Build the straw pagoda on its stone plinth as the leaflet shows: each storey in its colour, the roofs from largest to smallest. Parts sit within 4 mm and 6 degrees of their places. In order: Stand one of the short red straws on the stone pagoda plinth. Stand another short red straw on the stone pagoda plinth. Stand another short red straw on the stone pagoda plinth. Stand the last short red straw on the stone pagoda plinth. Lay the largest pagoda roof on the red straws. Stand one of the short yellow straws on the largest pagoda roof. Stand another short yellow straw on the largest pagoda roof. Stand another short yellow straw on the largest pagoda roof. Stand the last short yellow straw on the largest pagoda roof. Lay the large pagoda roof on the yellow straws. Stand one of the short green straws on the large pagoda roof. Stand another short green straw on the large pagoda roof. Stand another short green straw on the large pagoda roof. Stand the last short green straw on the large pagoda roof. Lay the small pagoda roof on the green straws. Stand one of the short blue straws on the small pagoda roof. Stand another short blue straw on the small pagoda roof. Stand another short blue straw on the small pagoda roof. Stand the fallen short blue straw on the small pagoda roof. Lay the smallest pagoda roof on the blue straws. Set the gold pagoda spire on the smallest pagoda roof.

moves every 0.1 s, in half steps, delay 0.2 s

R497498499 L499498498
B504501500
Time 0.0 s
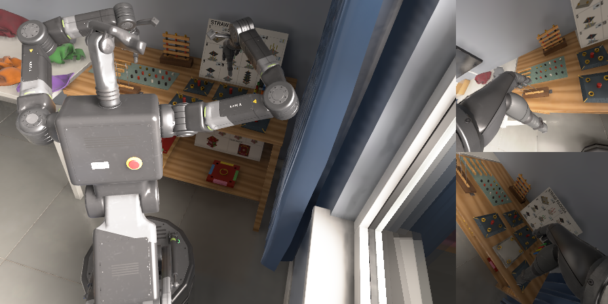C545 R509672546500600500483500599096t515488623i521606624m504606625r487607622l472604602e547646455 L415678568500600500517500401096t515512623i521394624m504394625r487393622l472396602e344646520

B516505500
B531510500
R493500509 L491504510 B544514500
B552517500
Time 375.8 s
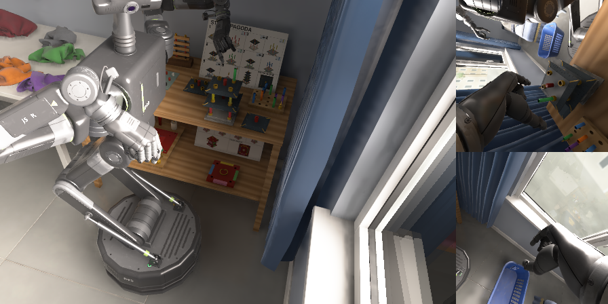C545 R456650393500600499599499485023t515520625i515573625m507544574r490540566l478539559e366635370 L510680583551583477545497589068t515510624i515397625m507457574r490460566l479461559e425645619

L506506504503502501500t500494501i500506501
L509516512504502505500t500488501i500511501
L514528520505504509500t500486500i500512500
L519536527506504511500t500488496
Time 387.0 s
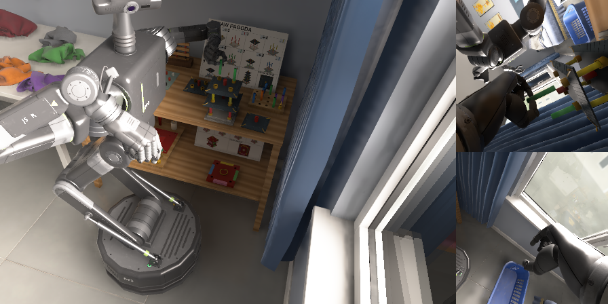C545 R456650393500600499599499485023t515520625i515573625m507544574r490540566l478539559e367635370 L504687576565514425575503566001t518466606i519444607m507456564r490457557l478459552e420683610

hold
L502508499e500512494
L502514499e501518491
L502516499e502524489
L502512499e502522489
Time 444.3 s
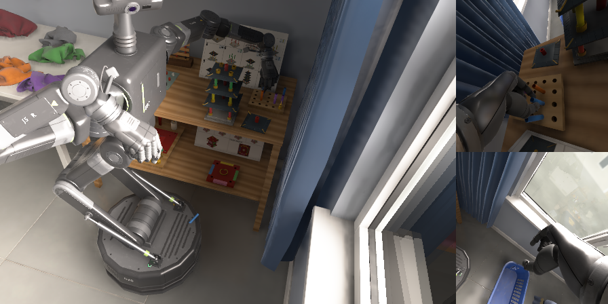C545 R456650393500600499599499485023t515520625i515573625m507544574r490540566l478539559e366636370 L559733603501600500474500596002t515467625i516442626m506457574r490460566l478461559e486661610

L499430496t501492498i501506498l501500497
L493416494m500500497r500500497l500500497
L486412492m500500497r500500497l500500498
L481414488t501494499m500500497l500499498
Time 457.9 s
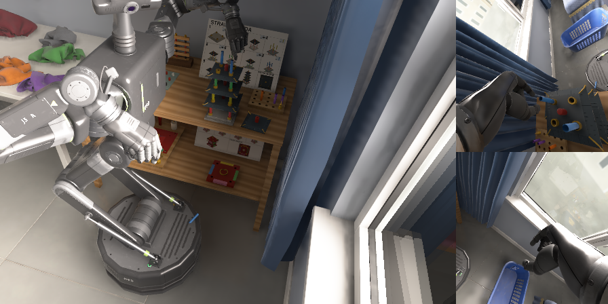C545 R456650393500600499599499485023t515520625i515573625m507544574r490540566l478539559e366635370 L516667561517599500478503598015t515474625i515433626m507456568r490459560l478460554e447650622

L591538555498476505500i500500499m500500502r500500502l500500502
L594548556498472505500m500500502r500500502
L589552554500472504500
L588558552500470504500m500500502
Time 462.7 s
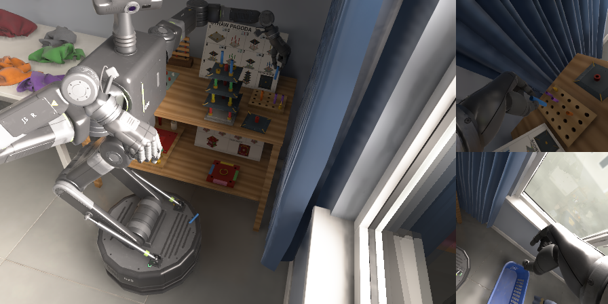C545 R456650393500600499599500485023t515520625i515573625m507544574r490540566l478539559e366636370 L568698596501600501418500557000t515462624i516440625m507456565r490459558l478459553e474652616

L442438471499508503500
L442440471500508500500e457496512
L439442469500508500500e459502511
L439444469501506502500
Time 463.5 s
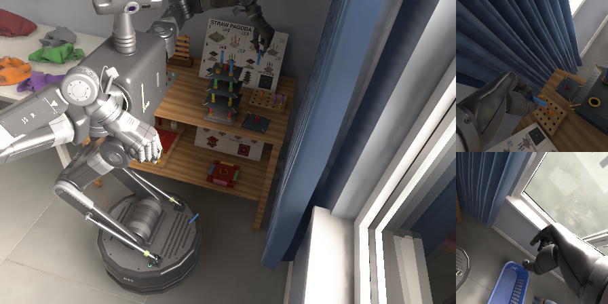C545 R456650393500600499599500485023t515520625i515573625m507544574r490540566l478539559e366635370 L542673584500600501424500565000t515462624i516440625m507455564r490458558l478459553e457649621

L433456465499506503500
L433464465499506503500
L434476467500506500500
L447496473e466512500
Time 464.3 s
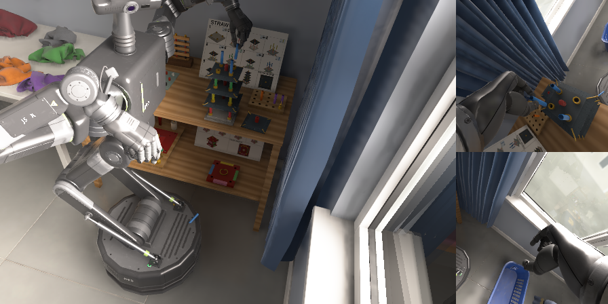C545 R456651393500600499599499485023t515520625i515573625m507544574r490540566l478539559e366635370 L517664572501600500429500571000t515462624i516440625m507455564r490458558l478459553e442651622

L502504499500500500500
hold
hold
L503510501496500495500
L501522504493500492500
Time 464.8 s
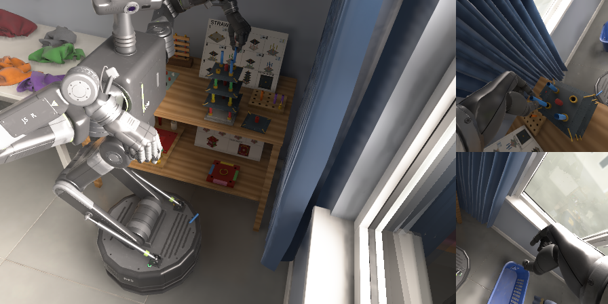C545 R456650393500600499599500485023t515520625i515573625m507544574r490540566l478539559e366635370 L517667572500600500429500571000t515462624i516440625m507455564r490458558l478459553e440651621

L500524504t502493498r500499499
L501518502497500499500
L504516499
L504514499
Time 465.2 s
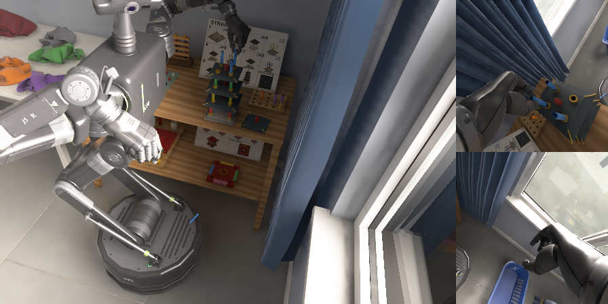C545 R456650393500600499599499485023t515520625i515573625m507544574r490540566l478539559e366636370 L517670573504600497429505571000t515462624i516440625m507455564r490458558l478459553e435652621

hold
hold
hold
hold
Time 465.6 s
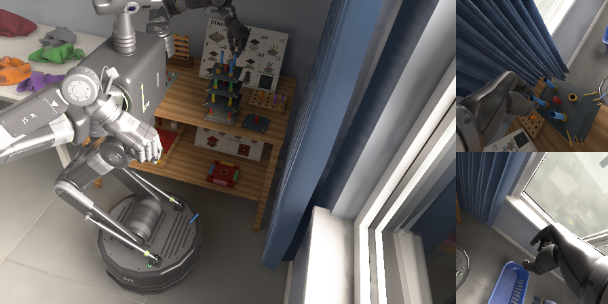C545 R456650393500600499599500485023t515520625i515573625m507544574r490540566l478539559e366635370 L517673573504600497429505571000t516462624i516440625m507455564r490458557l478459552e434652621

L502506499t500497499i500503499
L502510499t501500500i500501500
L502510499t500501500i500499500
L502502499t500502500i500498500
L502488499t500502500i500498500
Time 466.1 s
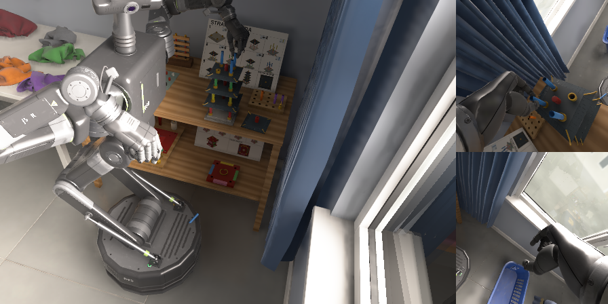C545 R456650393500600499599499485023t515520625i515573625m507544574r490540566l478539559e366635370 L517674573504600497429505571001t516463625i516439626m507455564r490458557l478459552e433652621

L501472497t500503500i500497500
L503454497t500510500i500492500m500500502r500500502l500501502
L504444499t499514500i499488500m500500504r500500504l501502503
L502442499i499492500m500501504l501501505
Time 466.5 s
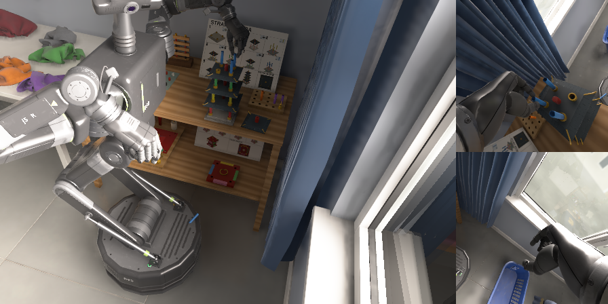C545 R456650393500600499599499485023t515520625i515573625m507544574r490540566l478539559e366635370 L517672573504600497429505571004t516466625i516437626m507455564r490458557l478459552e434652621

L502450499m500500506r500500504
L502464499m500500506r500502504l500500503
L501476497m500500505r500502504e515502501
Ll500500502e509508501
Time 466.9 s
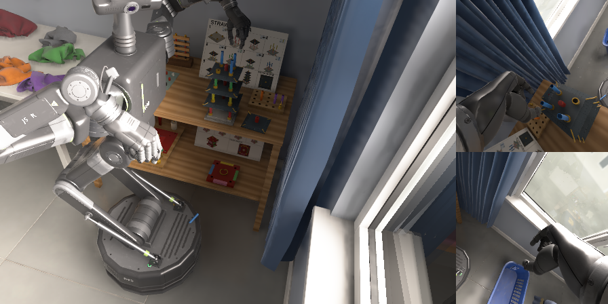C545 R456650393500600499599500485023t515520625i515573625m507544574r490540566l478539559e366635370 L517661573504600497429505571022t515479625i515427626m507456569r490458562l479461557e439651621

L504496499
hold
hold
L502498499 B500499500
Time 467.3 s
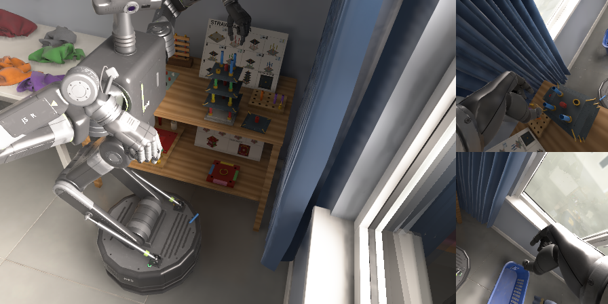C545 R456650393500600499599500485023t515520625i515573625m507544574r490540566l478539559e366635370 L517658573504600497429505571023t515480625i515427626m507456574r490460566l478461559e442651622

B497493500
L501498497 B493481500
B488468499
B484456499
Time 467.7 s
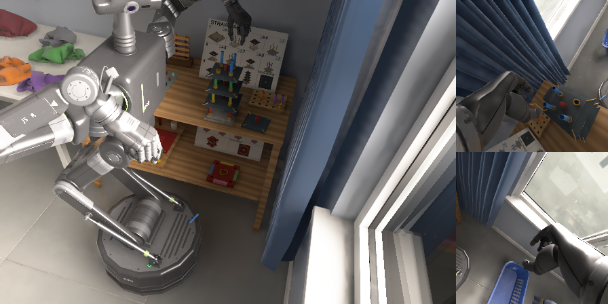C545 R456650393500600499599500485023t515520625i515573625m507544574r490540566l478539559e366635369 L517659573504600496429505571023t515480625i515427626m507456574r490460566l478461560e441651621

B480447499
B479442500
B479442500
B479444499
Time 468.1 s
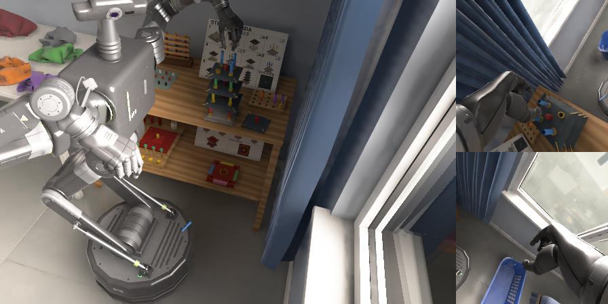C545 R445650377500600499599499484023t515520625i515573625m507544574r490540566l478539559e354636355 L506658557504600497430505571023t515480625i515427626m507456574r490460566l478461560e431651606

B481449499
B485459499
B490471500
B494485500
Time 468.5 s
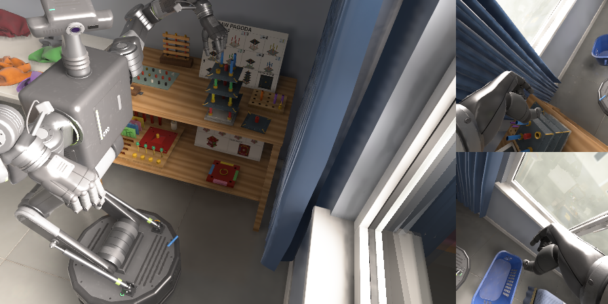C545 R430651356500600500599499484023t515520625i515573625m507544574r490540566l478539559e341635333 L492658535504600497430505571023t515480625i515427626m507456574r490460566l478461560e417651585

hold
hold
hold
hold
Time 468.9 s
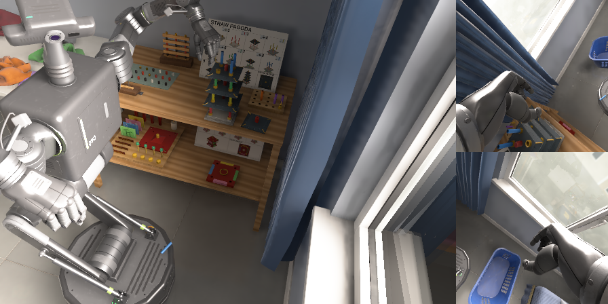C545 R425651348501600500599499484023t515520625i515573625m507544574r490540566l478539559e337635326 L487658528504600497430505571023t515480625i515427626m507456574r490460566l478461560e412651578

hold
hold
hold
hold
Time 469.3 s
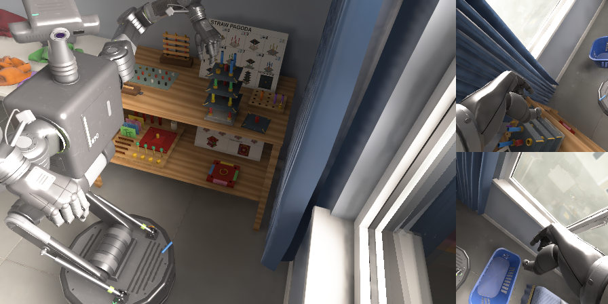C545 R426650350500600499599500484023t515520625i515573625m507544574r490540566l478539559e336635327 L488658529504600497430505571023t515480625i515427626m507456574r490460566l478461560e413651578

hold
Lt500501500i500499500
Lt500508501i500491501
Lt500519501i500479501
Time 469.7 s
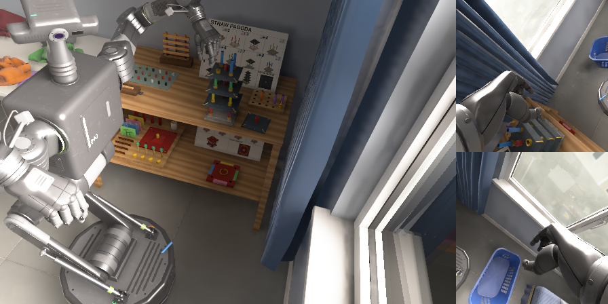C545 R426650349500600499599500484023t515520625i515573625m507544574r490540566l478539559e336635326 L488658529504600497430505571023t515480625i515427626m507456574r490460566l478461560e413651578

Lt500527499i500474499
Lt500525498i500478497
hold
hold
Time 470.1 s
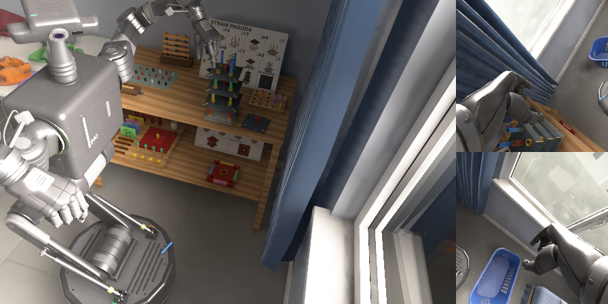C545 R426650349500600499599499484023t515520625i515573625m507544574r490540566l478539559e336635326 L487658529504600497430505571051t515497626i515406627m507456574r490460566l478461560e412651578

hold
hold
hold
hold
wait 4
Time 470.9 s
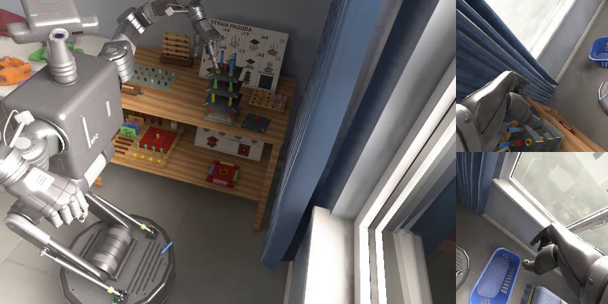C545 R426650349500600499599499484023t515520625i515573625m507544574r490540566l478539559e336635327 L488658529504600497430505571071t515512623i515396624m507456574r490460566l478461560e413651578

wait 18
L512512487t500491501i500504501
L522528474501500502500t500486501i500510501
L533546464t500485500i500512501
L541560455500498504500t500488494i500509499
L540574448t500489488i500509491
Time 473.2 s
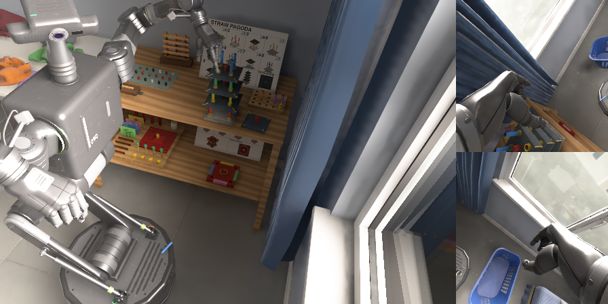C545 R426650349500600499599499484023t515520625i515573625m507544574r490540566l478539559e336635327 L490662526503600497430504571056t515501624i515404626m507456574r490460566l478461560e414651578

L537586445499498503500t501489484i501511484
L531592447499498503500t501491488i501510484
L526596450500498504500t501489493i501509490
L518600452t501490498i501510497
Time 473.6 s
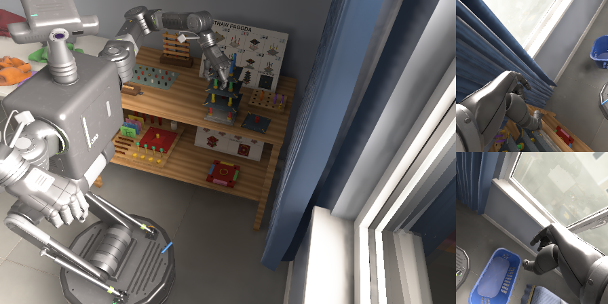C545 R426650349500600499599500484023t515520625i515573625m507544574r490540566l478539559e336635326 L498678515500600496429503570033t516486611i515420614m507456574r490460566l478461560e420649578

L512602453499498503500t501495499i501507499
L505602456t500499500i501505500
L501604457501498502500i501504500
L496604461501498502500
